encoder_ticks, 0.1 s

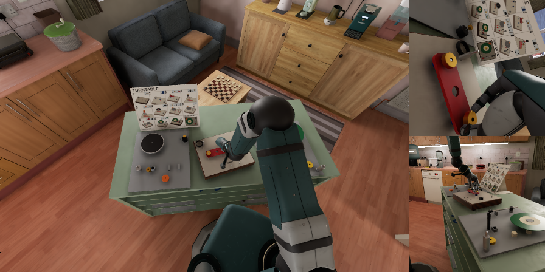R joints -43 58 114 -34 -33, 444 353 91, 35 -13 -93, 35 94 0, 13, tips 15 26 124, 15 64 125, 7 45 64. Torso joints 845. Base. Head 32 58. Camera -2 210 943, 45 28 -85, 53 -85 0
1557,2709,3348,1656,1668,13,15,26,124,15,64,125,7,45,64,845,0,0,2048,2412,2708

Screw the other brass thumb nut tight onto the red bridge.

1557,2710,3348,1655,1667,21,15,20,124,15,71,125,7,44,65,845,0,0,2048,2414,2708
